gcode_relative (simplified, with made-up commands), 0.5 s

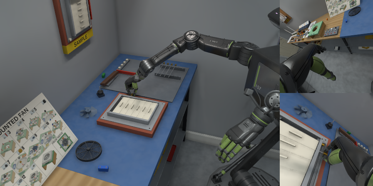R 592 -500 853, 0 5 -100, 71 -71 -4, 0, tips 14 36 123, 16 58 126, 7 43 65, -9 41 58, -21 38 55. L 441 250 1060, 0 0 -100, -100 0 0, 96, tips 15 12 123, 21 -106 124, 4 -106 125, -13 -107 122, -28 -104 102. Base. Camera 930 760 1744, -24 -79 -56, -95 31 -3

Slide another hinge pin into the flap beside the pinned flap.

T1 G91 G1 X0.0 Y0.0 Z0.0 A0.0 B0.0 C0.0 S4.7
T1 M100 (thumb) -2.2 -12.8 2.9
T1 M100 (index) -1.1 8.8 1.2
